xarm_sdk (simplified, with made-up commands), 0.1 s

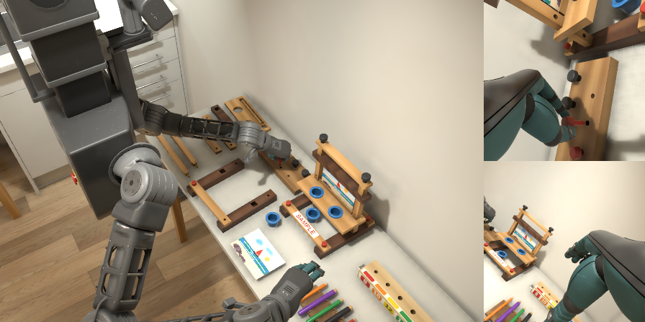R 236 -561 372, 39 14 -91, 86 30 41, 96, tips 15 -12 123, 21 106 124, 4 106 125, -13 107 122. L 600 14 81, 27 33 -90, -78 63 0, 5, tips 15 -32 124, 16 -59 125, 6 -44 67, -10 -40 59. Base. Camera -114 -946 1366, 34 59 -73, 85 -53 -3
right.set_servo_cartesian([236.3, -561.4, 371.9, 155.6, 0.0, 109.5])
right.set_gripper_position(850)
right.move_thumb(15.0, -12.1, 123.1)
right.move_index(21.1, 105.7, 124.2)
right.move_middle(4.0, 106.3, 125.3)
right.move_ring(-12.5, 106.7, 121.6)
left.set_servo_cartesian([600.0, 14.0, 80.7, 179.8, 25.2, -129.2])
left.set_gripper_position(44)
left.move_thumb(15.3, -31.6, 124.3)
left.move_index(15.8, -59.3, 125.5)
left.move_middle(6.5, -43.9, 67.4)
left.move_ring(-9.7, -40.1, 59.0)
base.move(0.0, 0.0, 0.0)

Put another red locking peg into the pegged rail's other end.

right.set_servo_cartesian([236.0, -561.6, 371.8, 155.7, 0.0, 109.5])
right.move_thumb(14.9, -12.0, 123.1)
right.move_ring(-12.6, 106.7, 121.6)
left.set_servo_cartesian([557.0, -0.7, 92.8, 179.8, 25.2, -123.6])
left.set_gripper_position(0)
left.move_thumb(16.1, -42.4, 121.0)
left.move_index(17.7, -47.6, 121.4)
left.move_middle(6.5, -43.9, 64.8)
left.move_ring(-9.7, -40.6, 57.9)
